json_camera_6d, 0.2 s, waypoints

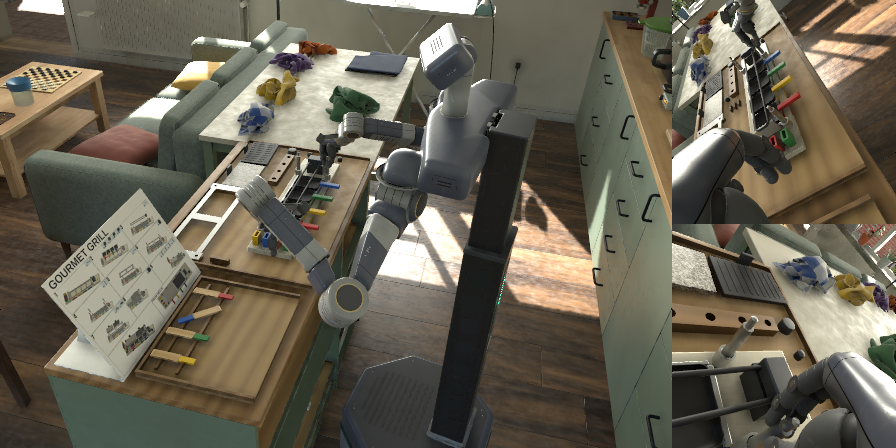R -28 -216 2136, -7 77 64, -50 -58 65, 5, tips 15 36 124, 24 56 125, 6 55 125, -10 42 56, -22 41 51. L -146 44 1532, -2 82 57, -16 56 -81, 66, tips 15 -6 125, 24 -88 126, 6 -87 125, -10 -40 66, -21 -39 59. Base. Camera 1154, 3 -82 -58
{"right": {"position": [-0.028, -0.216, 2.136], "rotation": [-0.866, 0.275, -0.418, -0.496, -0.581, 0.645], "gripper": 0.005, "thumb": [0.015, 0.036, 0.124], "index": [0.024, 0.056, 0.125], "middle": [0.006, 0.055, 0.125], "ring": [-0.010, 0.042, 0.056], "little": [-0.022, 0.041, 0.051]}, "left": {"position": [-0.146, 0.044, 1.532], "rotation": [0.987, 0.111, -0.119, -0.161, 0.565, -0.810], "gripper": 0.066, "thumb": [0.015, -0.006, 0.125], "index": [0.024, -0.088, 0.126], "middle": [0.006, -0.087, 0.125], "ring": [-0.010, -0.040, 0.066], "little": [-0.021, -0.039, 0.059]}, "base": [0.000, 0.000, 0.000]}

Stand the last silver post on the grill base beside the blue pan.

{"right": {"position": [-0.028, -0.214, 2.137], "rotation": [-0.866, 0.275, -0.418, -0.496, -0.581, 0.645], "gripper": 0.000, "thumb": [0.016, 0.049, 0.120], "index": [0.022, 0.050, 0.123], "middle": [0.006, 0.049, 0.122], "ring": [-0.010, 0.042, 0.056], "little": [-0.021, 0.041, 0.051]}, "left": {"position": [-0.146, 0.044, 1.532], "rotation": [0.987, 0.111, -0.119, -0.161, 0.565, -0.809], "gripper": 0.066, "thumb": [0.015, -0.005, 0.125], "index": [0.024, -0.088, 0.126], "middle": [0.006, -0.087, 0.125], "ring": [-0.010, -0.040, 0.066], "little": [-0.021, -0.039, 0.059]}, "base": [0.000, 0.000, 0.000]}
